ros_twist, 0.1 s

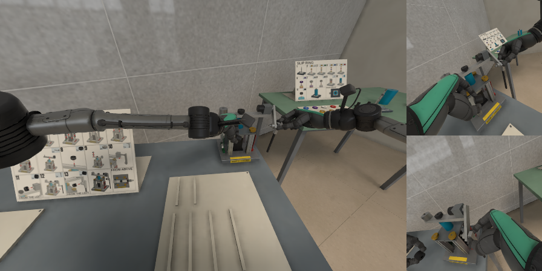R 684 -227 933, -4 85 -52, 100 4 0, 3, tips 15 34 124, 17 57 126, 6 45 63, -10 43 56, -22 42 51. L 609 -58 924, 24 -38 -89, -92 21 -34, 6, tips 15 -32 124, 15 -61 125, 7 -44 68, -10 -41 61, -21 -41 54. Base. Head 6 21. Camera 203 10 1210, 82 10 -57, 10 -99 -3

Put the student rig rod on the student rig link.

right_twist: {linear: {x: 0.000, y: 0.000, z: 0.000}, angular: {x: 0.00, y: 0.00, z: 0.00}}
right_gripper: {position: 0.000}
right_thumb: {thumb_x: 0.000, thumb_y: 0.000, thumb_z: 0.000}
right_index: {index_x: 0.000, index_y: 0.000, index_z: 0.000}
right_middle: {middle_x: 0.000, middle_y: 0.000, middle_z: 0.000}
right_ring: {ring_x: 0.000, ring_y: 0.000, ring_z: 0.000}
right_little: {little_x: 0.000, little_y: 0.000, little_z: 0.000}
left_twist: {linear: {x: 0.082, y: -0.132, z: 0.046}, angular: {x: -0.42, y: -0.58, z: 0.22}}
left_gripper: {position: 0.000}
left_thumb: {thumb_x: 0.000, thumb_y: 0.000, thumb_z: 0.000}
left_index: {index_x: 0.008, index_y: 0.012, index_z: 0.001}
left_middle: {middle_x: 0.000, middle_y: 0.000, middle_z: 0.000}
left_ring: {ring_x: -0.010, ring_y: 0.000, ring_z: -0.011}
left_little: {little_x: 0.000, little_y: 0.000, little_z: 0.000}
cmd_vel: {linear: {x: 0.000, y: 0.000}, angular: {z: 0.00}}
head: {pan: 0.00, tilt: 0.00}
